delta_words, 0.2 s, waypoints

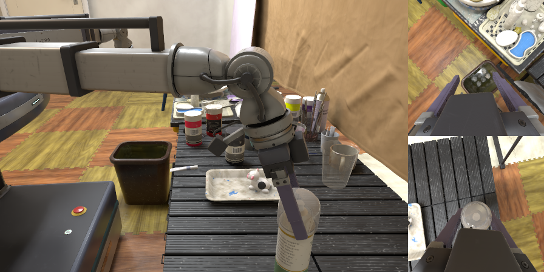R 143 304 366, 35 93 -10, -26 0 -97, 61. L -296 306 1288, 21 94 27, 80 0 -60, 80. Camera 871, -1 41 91, 100 2 0

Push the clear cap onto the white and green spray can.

R down 1 tipaway 0 open 19 L right 0 tipaway 0
